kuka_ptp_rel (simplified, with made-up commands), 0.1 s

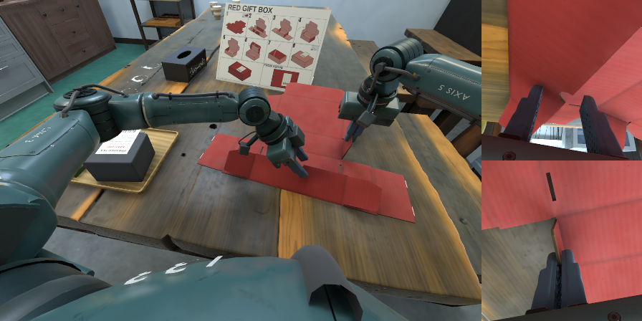R joints 91 23 -89 71 -97 86 -132, 591 -126 72, 16 -1 -99, 0 100 -1, 3. L joints 77 33 -85 102 85 -52 -20, 473 -17 44, 15 -61 -78, 99 10 11, 42. Torso joints 250. Base. Head 18 47. Camera 105 25 418, 65 22 -73, 31 -95 0

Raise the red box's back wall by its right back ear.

R: PTP_REL {A1 -0.10, A2 3.07, A3 -0.64, A4 7.16, A5 -3.94, A6 -2.40, A7 4.80}
R: GRIP(3.6)
L: GRIP(40.3)
